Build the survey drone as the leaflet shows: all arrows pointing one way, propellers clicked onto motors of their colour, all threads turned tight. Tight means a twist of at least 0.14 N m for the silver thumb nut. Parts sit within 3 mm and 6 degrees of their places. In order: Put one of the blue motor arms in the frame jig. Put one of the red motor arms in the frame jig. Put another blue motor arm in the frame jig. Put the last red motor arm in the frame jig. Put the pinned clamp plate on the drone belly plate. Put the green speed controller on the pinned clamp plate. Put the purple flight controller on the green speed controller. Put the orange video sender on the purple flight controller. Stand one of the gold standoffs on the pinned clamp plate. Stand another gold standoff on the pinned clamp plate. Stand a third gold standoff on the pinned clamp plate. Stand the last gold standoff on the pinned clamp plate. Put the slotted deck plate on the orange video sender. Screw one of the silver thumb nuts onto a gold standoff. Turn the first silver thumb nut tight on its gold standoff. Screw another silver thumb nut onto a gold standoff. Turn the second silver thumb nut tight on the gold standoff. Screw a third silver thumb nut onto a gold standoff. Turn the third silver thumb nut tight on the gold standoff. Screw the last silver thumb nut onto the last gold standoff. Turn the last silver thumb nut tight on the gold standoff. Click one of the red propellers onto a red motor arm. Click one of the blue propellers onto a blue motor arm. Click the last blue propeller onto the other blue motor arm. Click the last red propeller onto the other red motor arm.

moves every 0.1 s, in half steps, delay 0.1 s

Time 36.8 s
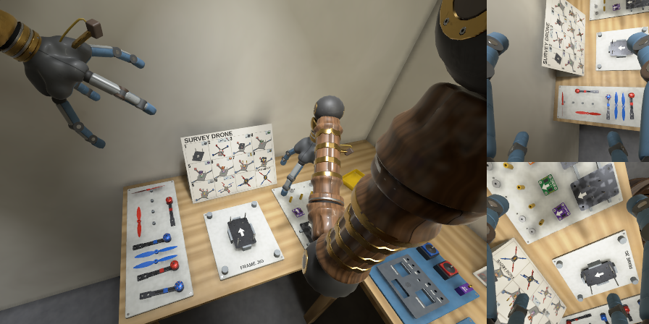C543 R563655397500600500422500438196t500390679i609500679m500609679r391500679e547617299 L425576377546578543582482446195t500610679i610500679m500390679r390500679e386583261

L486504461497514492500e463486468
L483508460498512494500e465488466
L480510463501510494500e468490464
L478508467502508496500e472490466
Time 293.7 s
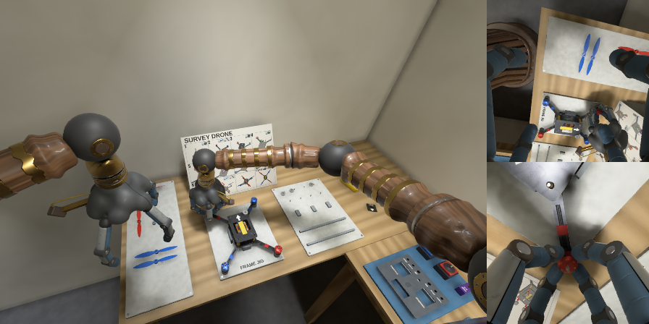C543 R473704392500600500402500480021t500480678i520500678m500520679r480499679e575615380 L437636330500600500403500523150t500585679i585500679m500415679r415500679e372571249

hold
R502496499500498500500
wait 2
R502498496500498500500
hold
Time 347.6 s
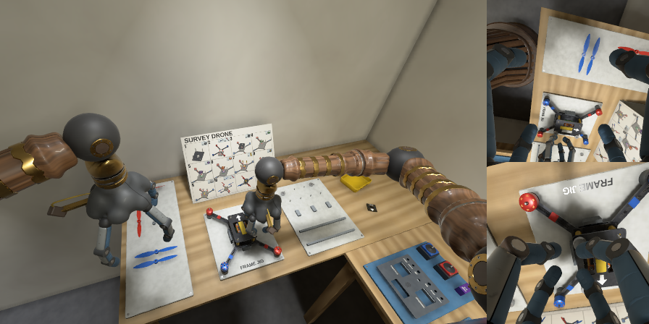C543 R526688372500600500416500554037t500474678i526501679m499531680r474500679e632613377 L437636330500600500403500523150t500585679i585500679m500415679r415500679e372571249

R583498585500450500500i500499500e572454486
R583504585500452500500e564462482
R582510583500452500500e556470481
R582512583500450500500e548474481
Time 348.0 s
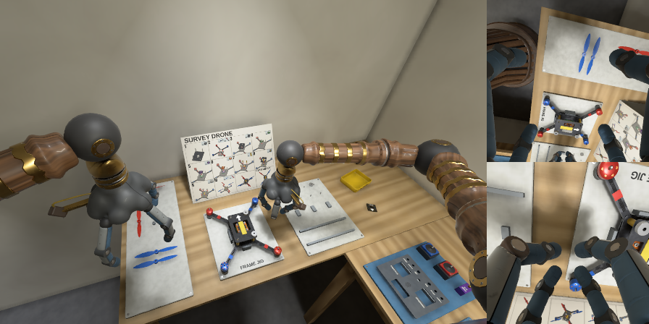C543 R544688391500600500402500520033t500474679i526500679m500527679r474500679e648604373 L437636330500600500403500523150t500585679i585500679m500415679r415500679e372571249

R584514582500450500500e541480482
R582516583502450499500e535482484
R581518582502452499500e528484487
R582520583502452499500e522488489
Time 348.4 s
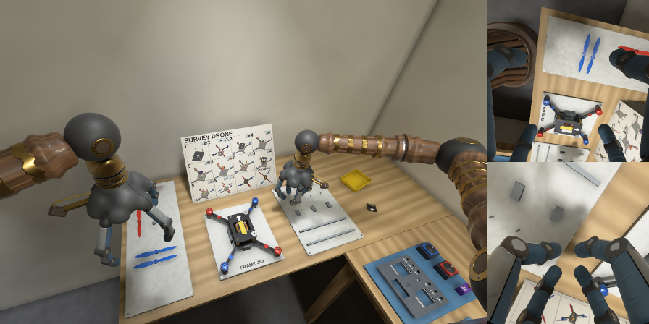C543 R562692410500600499402500482033t500474678i526500679m500527679r474500679e656600369 L437636330500600500403500523150t500585679i585500679m500415679r415500679e372571249

R582520583503452500500e516494491
R580522580503452500500e509494496
R577522580502452499500
R573522575502454499500
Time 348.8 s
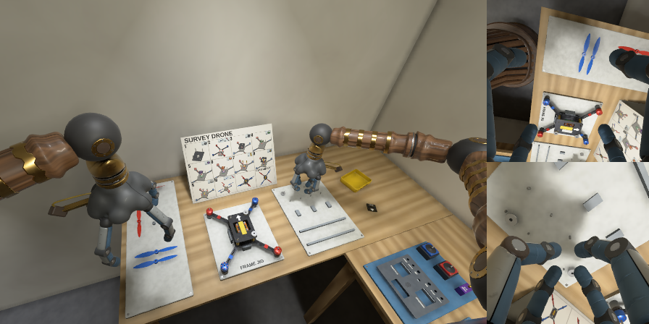C543 R580697428500600499415500448033t500474679i526500679m500527679r474500679e660598367 L437636330500600500403500523150t500585679i585500679m500415679r415500679e372571249

R562518563503462500500
R549514549503470500500
R533510530502480499500e491504504
R518506517502488499500e489496508
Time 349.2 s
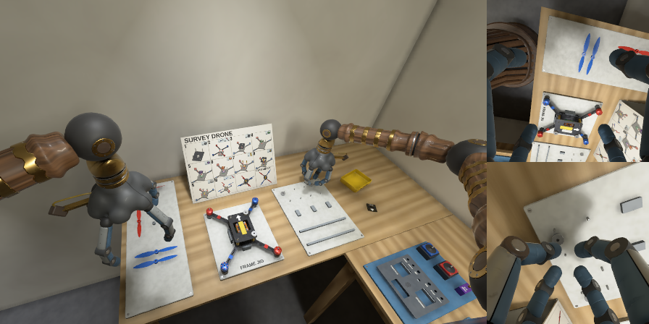C543 R593701442500600499432499427033t500474679i526500679m500527679r474500679e659600367 L437636330500600500403500523150t500585679i585500679m500415679r415500679e372571249

R508500507e490500507
hold
hold
hold
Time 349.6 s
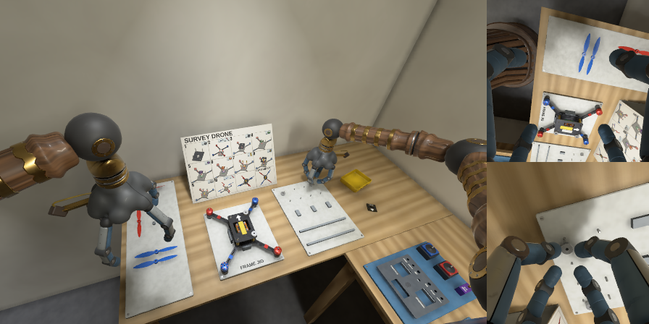C543 R594701444500600500435500424033t500474679i526500679m500527679r474500679e659600367 L437636330500600500403500523150t500585679i585500679m500415679r415500679e372571249

hold
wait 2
R498498497
hold
hold
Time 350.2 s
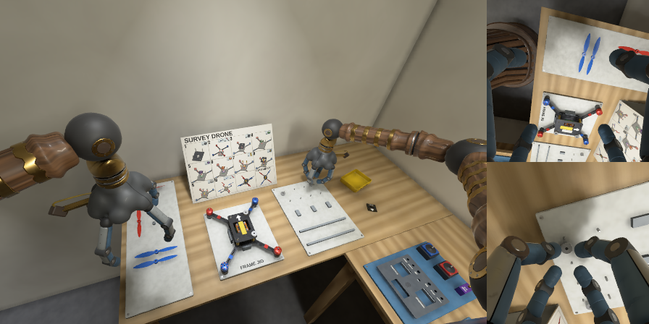C543 R594701443500600500434500425033t500474679i526500679m500527679r474500679e659600367 L437636330500600500403500523150t500585679i585500679m500415679r415500679e372571249

hold
R500512500
R500526500
R500538500
R500540500
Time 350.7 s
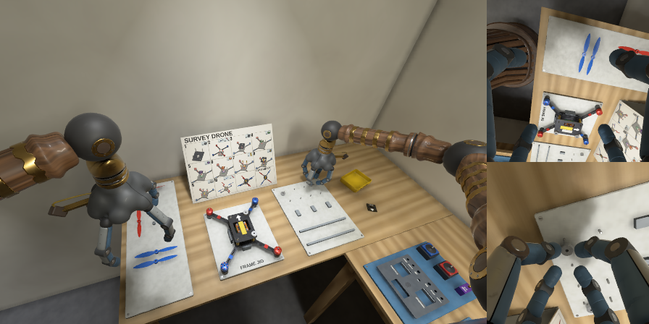C543 R594706444500600500434500425033t500474679i526500679m500527679r474500679e657603368 L437636330500600500403500523150t500585679i585500679m500415679r415500679e372571249

R499530498
R500518497
hold
hold
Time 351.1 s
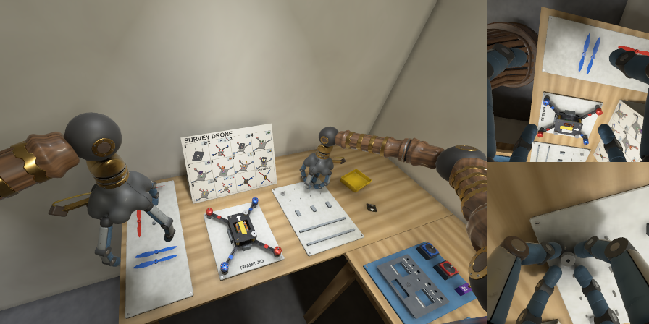C543 R594712444500600500434500425033t500474679i526500679m500526679r474500679e656606367 L437636330500600500403500523150t500585679i585500679m500415679r415500679e372571249

hold
Rt500502500i497500500m500497500r503500500
Rt500504500i495500500m500495500r505500500
Rt500504500m500495500r505500500
Rt500504500i495500500m500494500r505500500
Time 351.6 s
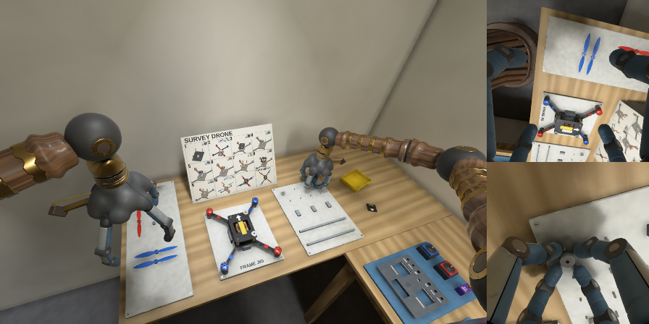C543 R594712444500600500434500425027t500477679i523500679m500524679r477500679e656606367 L437636330500600500403500523150t500585679i585500679m500415679r415500679e372571249

Rt500504500i495500500m500494500r505500500
Rt500504500i495500500m500495500r505500500
Rt500504501i494500500m500494500r505500500
Rt500501499i497500498m500497498r503500498
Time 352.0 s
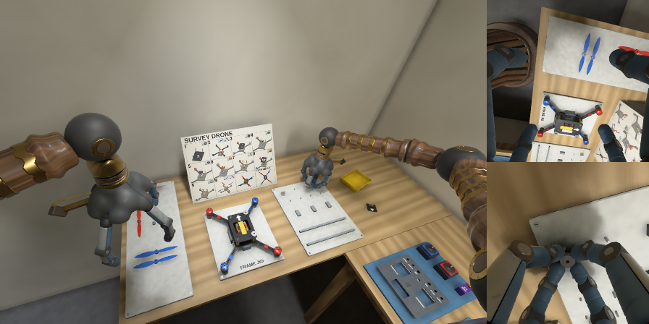C543 R594712444500600500434500425019t500480679i519500680m500519680r481500680e656606367 L437636330500600500403500523150t500585679i585500679m500415679r415500679e372571249

Rt500504497i493500495m500492495r507500495
Rt500507495i489500493m500488493r512500493
Ri488500493m500488493r512500493
Rt500507496m500489494r511500494
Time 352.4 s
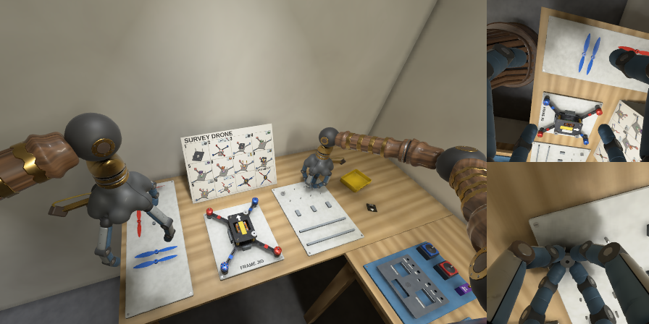C543 R594712444500600500434500425016t500481678i518499678m500517678r482500678e656606367 L437636330500600500403500523150t500585679i585500679m500415679r415500679e372571249

hold
Ri489502494m499490495r510499495
hold
R499496498500498500500
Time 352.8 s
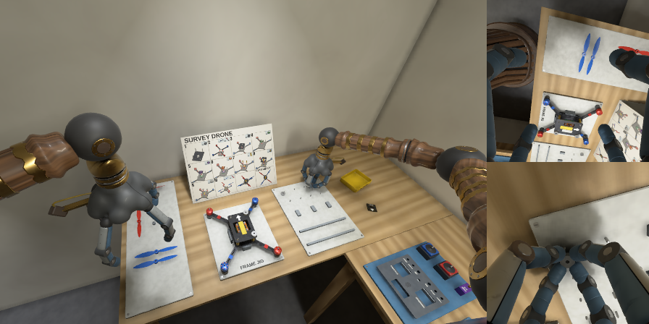C543 R594712444500600500434500425015t500481678i518499678m501516678r483501678e656606367 L437636330500600500403500523150t500585679i585500679m500415679r415500679e372571249

R496484495500496500500e496488505
R492470489500494500500e501478504
R474458472500480500500e502474506
R450456450500464500500m498490494r510498494e500472507
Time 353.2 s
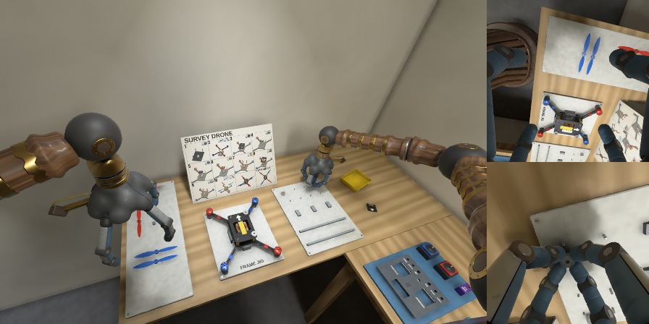C543 R592708442500600500438500421016t500482678i518499678m501517678r483501678e658602368 L437636330500600500403500523150t500585679i585500679m500415679r415500679e372571249

R430460433500450500500
R418464424500440500500
R415470419498436501500e484480515
R415472416498436501500e473482520
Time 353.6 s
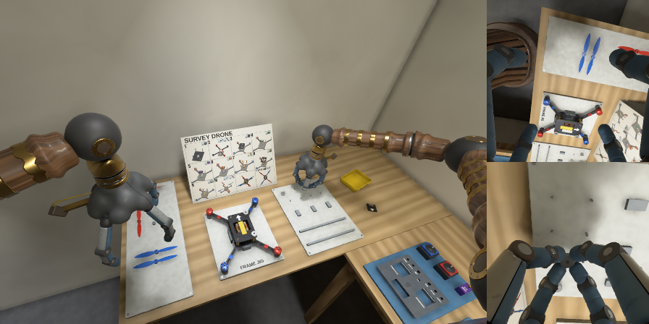C543 R576699428500600501474501403016t500481678i517499678m500516678r482500678e657596369 L437636330500600500403500523150t500585679i585500679m500415679r415500679e372571249

R415476416498436501500e467484522
R415478416498436501500e459486526
R415480416497438500500e452488529
R412480416498438501500r510498495e447488529
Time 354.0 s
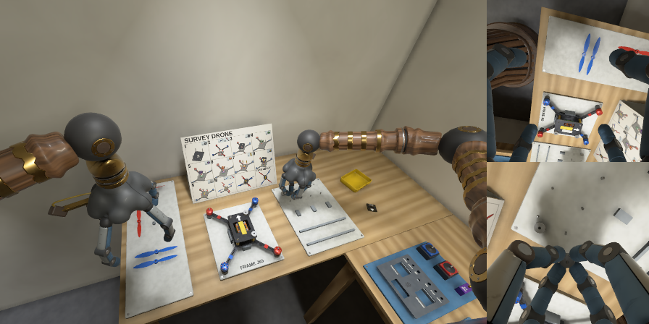C543 R557694409500600500523500403016t500481678i517499678m500516678r482500678e649592375 L437636330500600500403500523150t500585679i585500679m500415679r415500679e372571249

R413482417500436500500
R415482416500436500500
R415482416498436501500
R415482416498436501500e422492529
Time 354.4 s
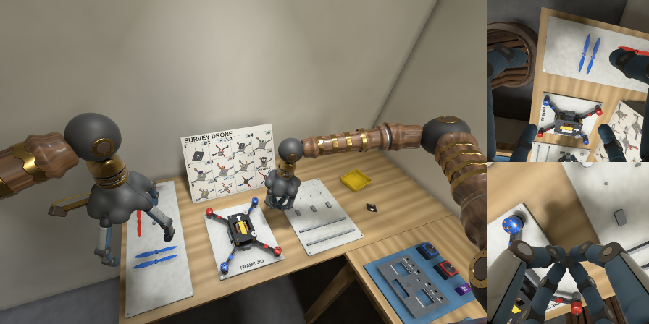C543 R538690391500600501567500425016t500481678i517499678m500516678r482500678e635590381 L437636330500600500403500523150t500585679i585500679m500415679r415500679e372571249

R415484416498436501500e413490527
R415486416498436501500e408494524
R417486419498440501500
R424486425500444500500
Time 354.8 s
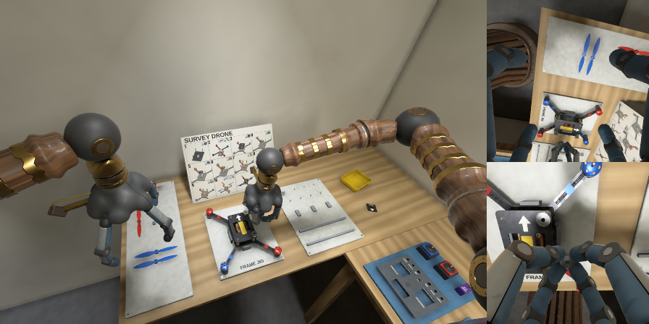C543 R518687373500600500594500466016t500481678i517500678m500516678r482500678e615588386 L437636330500600500403500523150t500585679i585500679m500415679r415500679e372571249

R438490437500452500500
R453492450498462501500
R470494467498474501500
R483494480498486501500
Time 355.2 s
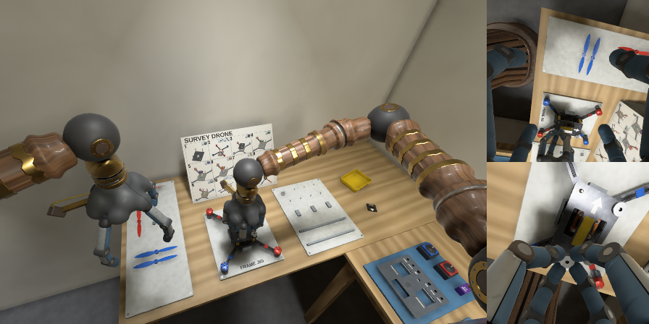C543 R505685360501600500600499500016t500481678i517500678m500516678r482500678e601587388 L437636330500600500403500523150t500585679i585500679m500415679r415500679e372571249

R494496492500494503500e487498500
Re497498500
hold
hold
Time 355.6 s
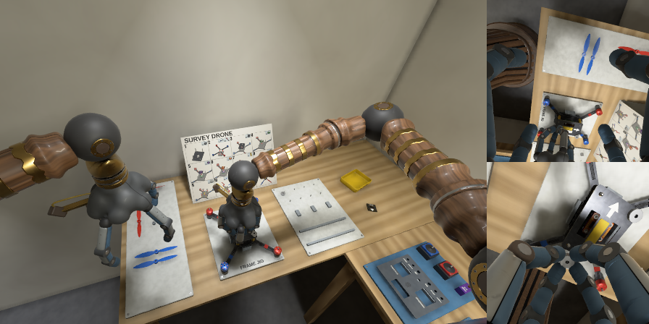C543 R503685358500600500600500505016t500481678i517500678m500516678r482500678e600587388 L437636330500600500403500523150t500585679i585500679m500415679r415500679e372571249

hold
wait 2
R504500499
Rt500508496i489502495m499491496r510498495
hold
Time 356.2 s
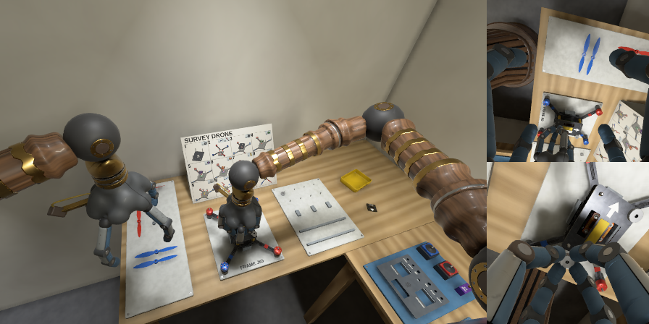C543 R504685359500600500600500504016t500481678i517500678m500516678r482500678e600587388 L437636330500600500403500523150t500585679i585500679m500415679r415500679e372571249

hold
R503514500
R503528500i489501494m499489494
R503534500
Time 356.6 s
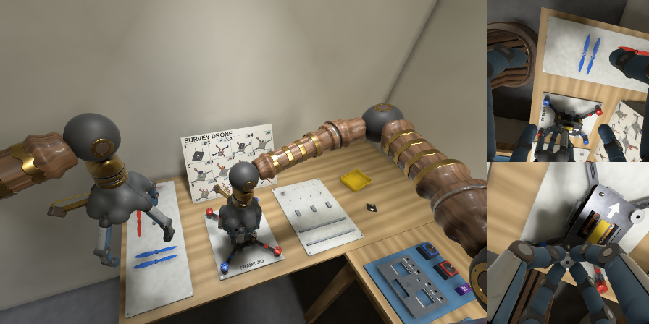C543 R504688359500600500600500504016t500482678i517500678m499517679r482500678e600589388 L437636330500600500403500523150t500585679i585500679m500415679r415500679e372571249

R503534500
R503526500
R504514499
R503506498
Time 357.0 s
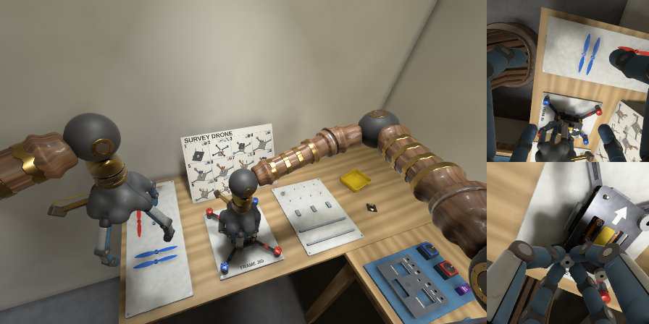C543 R504694359500600500600500504015t500482678i517500678m499517678r482498678e600593387 L437636330500600500403500523150t500585679i585500679m500415679r415500679e372571249

hold
hold
R502500499500542500500e496512498
R502500499500584500500i490500495r510501495
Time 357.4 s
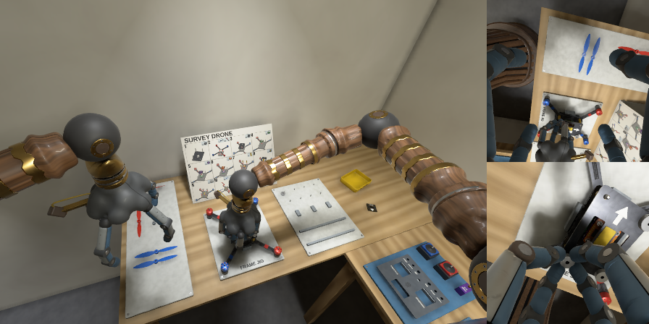C543 R504695359500600500600500491015t500482678i517500678m499517678r482499678e600594387 L437636330500600500403500523150t500585679i585500679m500415679r415500679e372571249

R502500499500596500500
R503500498500598500500e505534494
R503500498500598500500
R502500499500598500500
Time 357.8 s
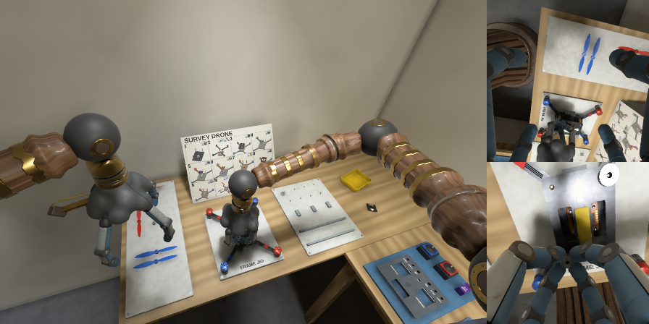C543 R504695359500600500567500426015t500482678i517500678m500517678r482499678e602601386 L437636330500600500403500523150t500585679i585500679m500415679r415500679e372571249

R502500499500598500500e506538491
R502500499502598499500
R502500499502596499500
R503500500500596500500e509540488
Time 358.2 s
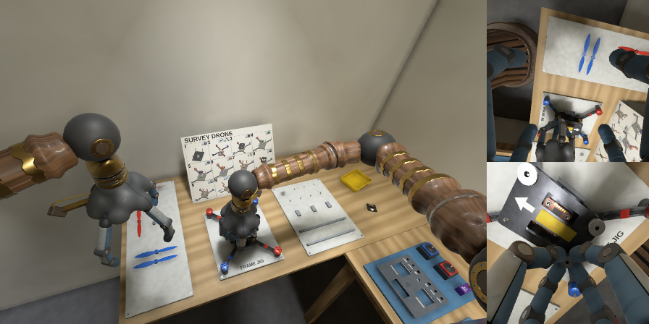C543 R504695359500600500499500400015t500482678i517500678m500517678r483500678e604610384 L437636330500600500403500523150t500585679i585500679m500415679r415500679e372571249

R504500499500598500500
R504500499500598500500
R502500499500598500500
R502502499502598499500i490501494m497489494e502544483
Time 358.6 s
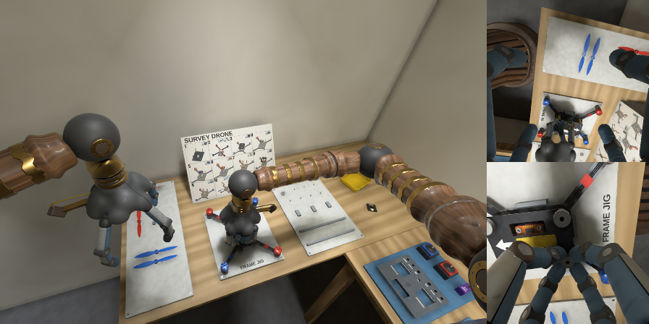C543 R504695359500600499431499428015t500482678i517500678m500517678r482500678e606620380 L437636330500600500403500523150t500585679i585500679m500415679r415500679e372571249

R502500499502596499500
R503500498500598500500
R503500500501600502500e502548476
R504500499502602499500
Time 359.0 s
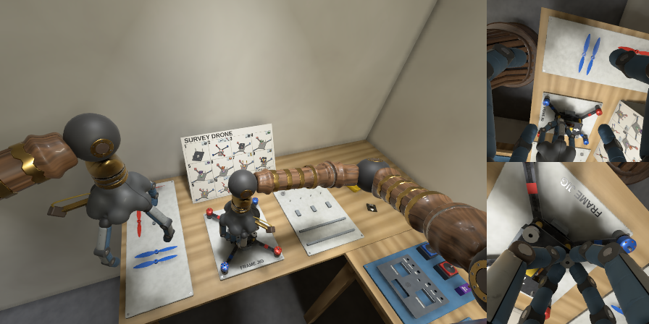C543 R504695359500600500400500495015t500482678i517500678m500517678r483500678e607630375 L437636330500600500403500523150t500585679i585500679m500415679r415500679e372571249

R503500498500602500500
R502500499500602500500e497552470
R502500499500602500500
R503500498502602499500
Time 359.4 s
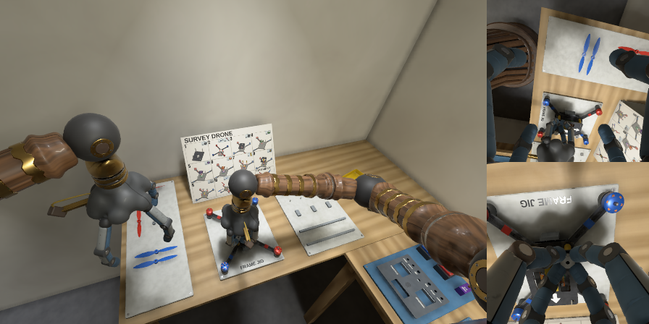C543 R504695359500600499426500567015t500483678i517500678m500517678r483500678e606642368 L437636330500600500403500523150t500585679i585500679m500415679r415500679e372571249

R503500498502604499500e488554461
R502502499500606500500
R502502499500606500500e484556455
R503500498502604499500
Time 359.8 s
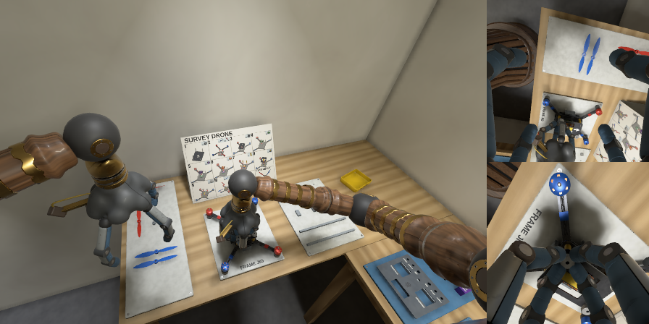C543 R504695359500600499498501600015t500483678i517500678m500517678r482500678e603655358 L437636330500600500403500523150t500585679i585500679m500415679r415500679e372571249

R503500498502598499500e479546456
R502502499503594500500e488528471
R502502499503594500500e494510489
R502500499500592500500t500506497i491501496m498490495r509501496e497500500
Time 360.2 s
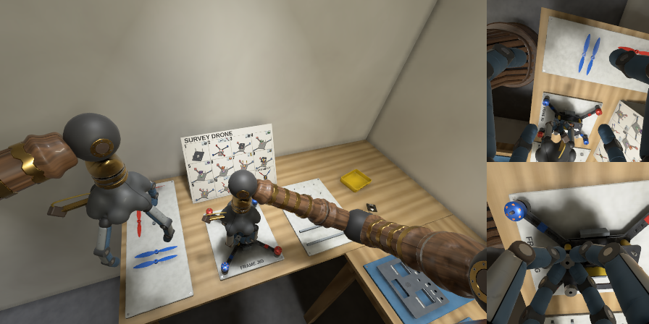C543 R504695359500600500566500575015t500483678i517500678m500517678r482500678e601662351 L437636330500600500403500523150t500585679i585500679m500415679r415500679e372571249

R502500499500564500500t500503499i496501498m499495498r504500498e500492507
R502498499501526502500t500499500i501500500m500501500r499500500e504486515
R502496499
Rt500498500i502500500m500501500r498500500
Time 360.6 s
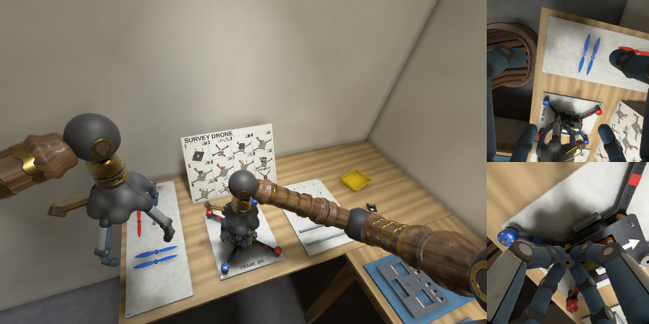C543 R504695359500600500585500552018t500481678i518500678m500519679r481500679e601661353 L437636330500600500403500523150t500585679i585500679m500415679r415500679e372571249

Rt500498500i502500500m500502500r498500500
Rt500496500i504500500m500503500r497500500
Rt500498500i503500500
R503498498500480500500t500498500i503500500m500504500r497500500
R502498499500436500500t500498500i503500500e510462537
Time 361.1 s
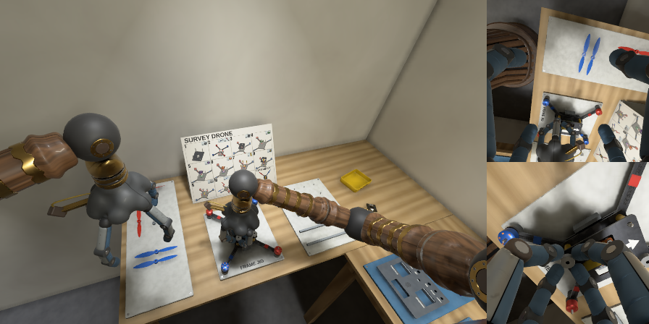C543 R504694359500600500584500555024t500478678i522500678m500521679r478500678e602660354 L437636330500600500403500523150t500585679i585500679m500415679r415500679e372571249

R503496500500404500500t500498501i502500501m500503500r498500500
R503496500500394500500i502500501e515438554
R503498498500394500500t500499501
R503498498500396500500e510442543
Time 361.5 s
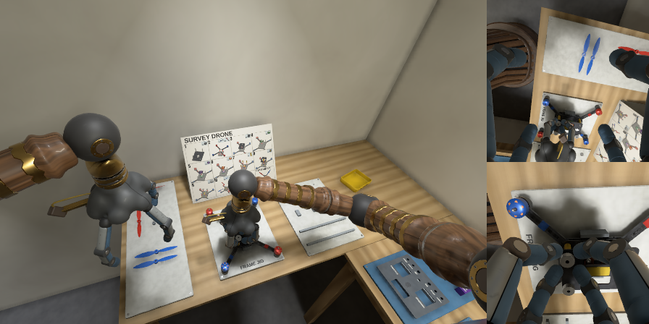C543 R504694359500600501528499596029t500476679i524500679m500524679r476500678e605647365 L437636330500600500403500523150t500585679i585500679m500415679r415500679e372571249

R502498499498398501500
R503498500498398501500e505442536
R503498500498400501500
R502498499500400500500
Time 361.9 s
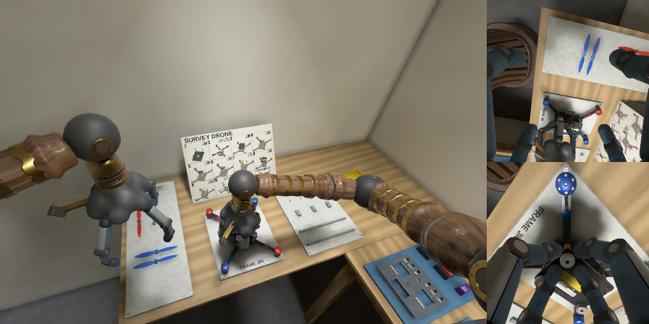C543 R504694359500600500451500587030t500476679i524500679m500525679r476500679e607635373 L437636330500600500403500523150t500585679i585500679m500415679r415500679e372571249

R503500498500398500500e496444531
R502498499499400498500
R502496499497402500500
R503498498498402501500e497454520
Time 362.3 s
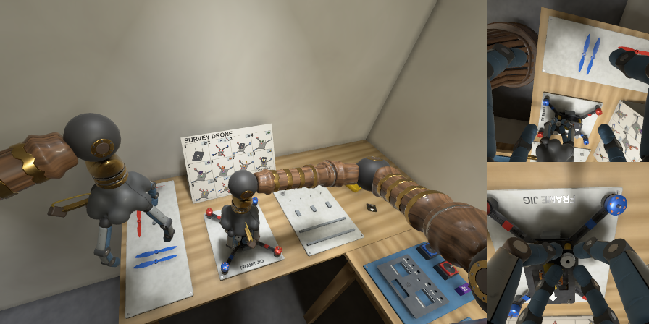C543 R504694359501600500404500528030t500476679i524500679m500525679r476500679e606623379 L437636330500600500403500523150t500585679i585500679m500415679r415500679e372571249

R504498499500404500500
R504498499500404500500
R502498499498402501500e494456515
R502500499500402500500
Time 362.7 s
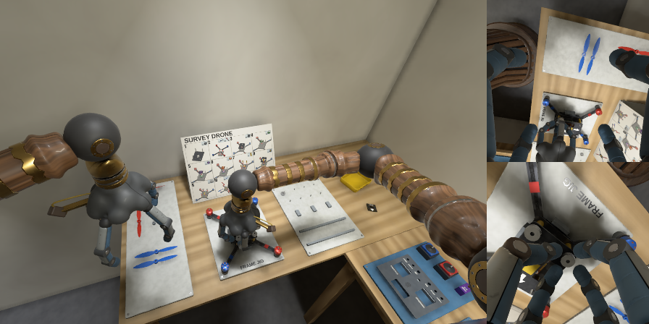C543 R504694359500600500410500456030t500476679i524500679m500525679r476500679e605613383 L437636330500600500403500523150t500585679i585500679m500415679r415500679e372571249

R502498499500404500500
R503498498500404500500e491460512
R503498500500404500500
R503498500498402501500
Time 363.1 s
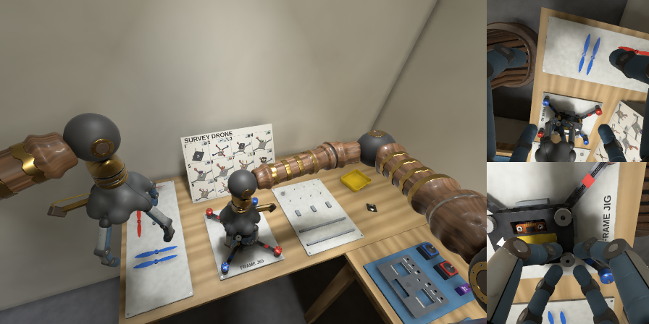C543 R504694359500600500465500406030t500476679i524500679m500525679r476500679e602604385 L437636330500600500403500523150t500585679i585500679m500415679r415500679e372571249

R502498499498402501500e492462509
R503498498500404500500
R503498498500404500500
R503500498500402500500e489468506
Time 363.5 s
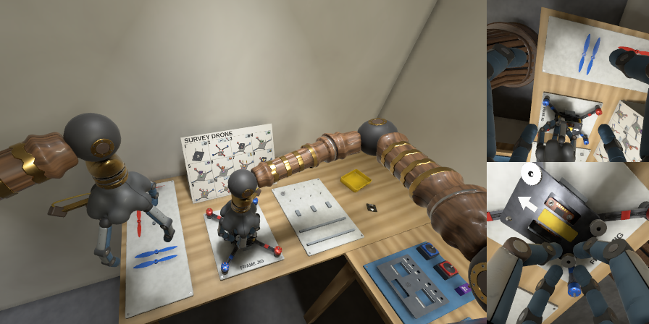C543 R504694359501600500538500407030t500476679i524500679m500525679r476500679e600596387 L437636330500600500403500523150t500585679i585500679m500415679r415500679e372571249

R502500499501402502500
R502498499498404501500
R504500499498406501500e490472503
R503500500500416500500
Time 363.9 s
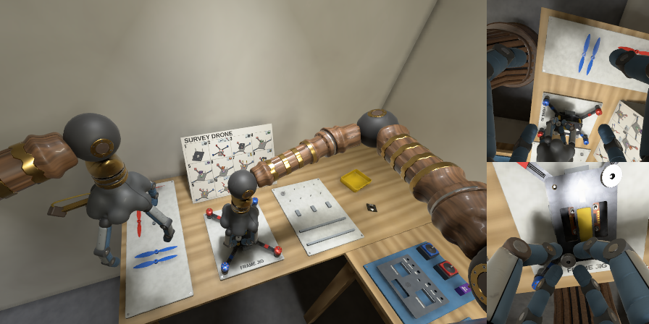C543 R504694359500600500591499458030t500476679i524500679m500525679r476500679e598589388 L437636330500600500403500523150t500585679i585500679m500415679r415500679e372571249

R502498499500452500500
R502498499500486500500
hold
hold
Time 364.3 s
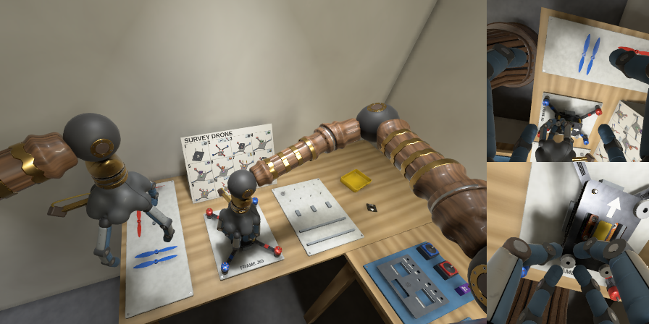C543 R504695359501600500599499487030t500476679i524500679m500525679r476500679e597588388 L437636330500600500403500523150t500585679i585500679m500415679r415500679e372571249

R506498498501498502500t500504500i497500500m500497500r503500500
R506498498501496502500t500505500i495500500m500495500r504500500
Rt500505500i495500500r504500500
R502500499500502500500t500505500i495500500m500495500r505500500
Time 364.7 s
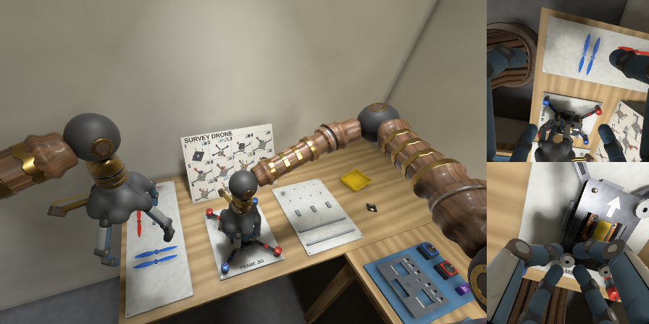C543 R504694359500600500599500489023t500479679i521500679m500522679r478500679e597587388 L437636330500600500403500523150t500585679i585500679m500415679r415500679e372571249

Rt500501500i495500500m500495500r505500500
R503498498500510500500i494500500m500495500r505500500
R504498499500544500500t500502499i498500499m500498499r501500499
R504500499500578500500t500506497i494500496m500495497r505500497
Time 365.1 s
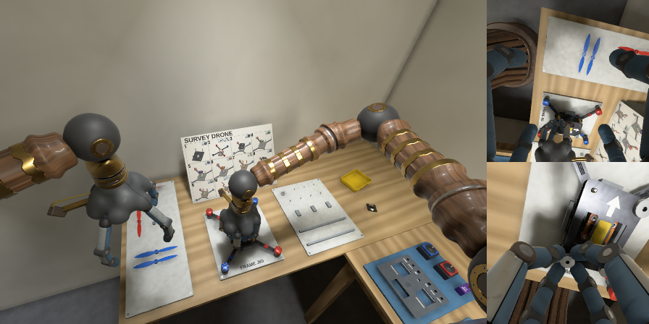C543 R504694359500600500598500480018t500480680i518500680m500518680r481500680e598589388 L437636330500600500403500523150t500585679i585500679m500415679r415500679e372571249

R502502499500594500500t500509495i490501493m500491494r509499494e508530497
R502500499500596500500t500510495i488501493m500489494r512499493
R503500498500596500500
R503500498500598500500m499490494r511498494e512530496
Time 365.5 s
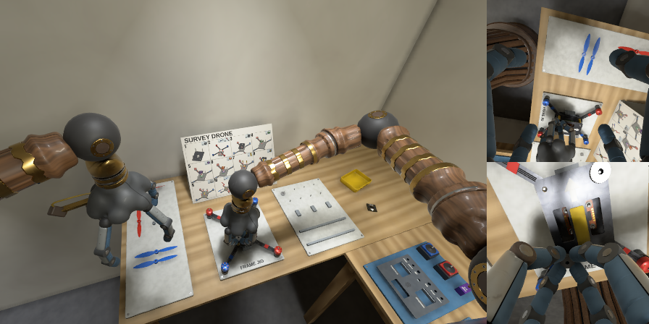C543 R504695359500600500562500421015t500483678i517500678m500517678r482501678e600596387 L437636330500600500403500523150t500585679i585500679m500415679r415500679e372571249

R503498498500598500500
R503498498500596500500
R503500498500596500500
R502498499502598499500e504536492
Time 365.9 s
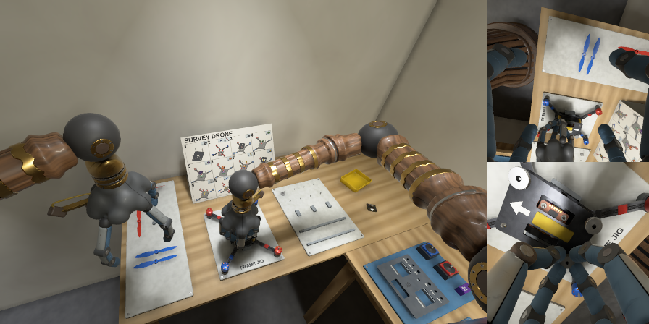C543 R504695359500600499492499400015t500483679i516500678m500517678r482501678e603604385 L437636330500600500403500523150t500585679i585500679m500415679r415500679e372571249

R502498499502598499500
R502500499500596500500
R503498500500596500500e509538488
R504498499500598500500
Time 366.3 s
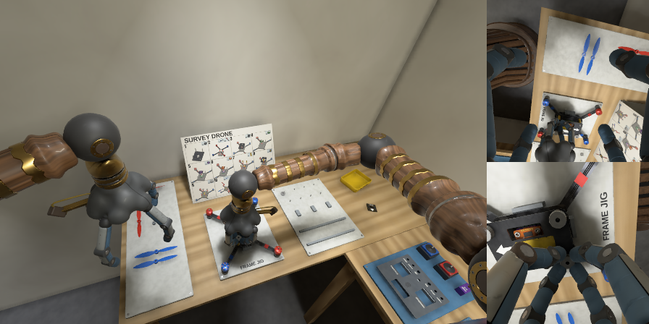C543 R504695359500600500426500432015t500483678i516500678m500517678r482501678e605613383 L437636330500600500403500523150t500585679i585500679m500415679r415500679e372571249

R503500498500598500500
R502498499500596500500e504542485
R503500500502598499500i489499494r511497494
R503500500502600499500
